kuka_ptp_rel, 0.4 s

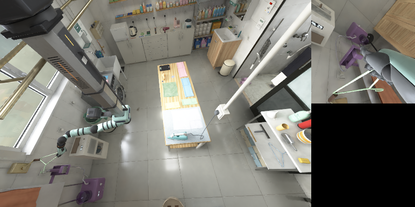R joints -15 89 31 -48 -67 -102, 780 309 1229, 96 19 -23, -29 52 -80, 0, tips 58 98 79, 23 56 72, 5 53 76, -12 52 75, -29 49 70. Torso joints 186. Base. Camera -490 548 2382, 9 -53 -84, -99 6 -14

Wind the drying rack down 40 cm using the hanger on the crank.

PTP_REL {A1 -0.07, A2 -2.94, A3 2.67, A4 -0.13, A5 0.81, A6 -1.86}
